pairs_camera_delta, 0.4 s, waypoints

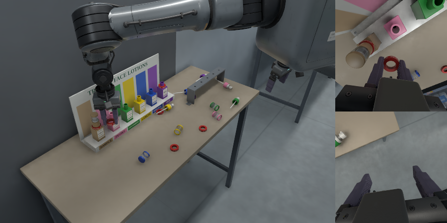R 517 -130 1290, -2 66 75, 78 -46 42, 94. L -223 34 1055, 1 79 61, 99 -7 8, 33. Base. Camera 1611, 0 -80 -60

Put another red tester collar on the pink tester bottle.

R: position x=+0 y=+0 z=+0 | L: position x=-11 y=-45 z=+51 rotation rx=+0.0 ry=-8.1 rz=-6.3 grip=-12 | base forward=+0 left=+0 turn_left=+0.0
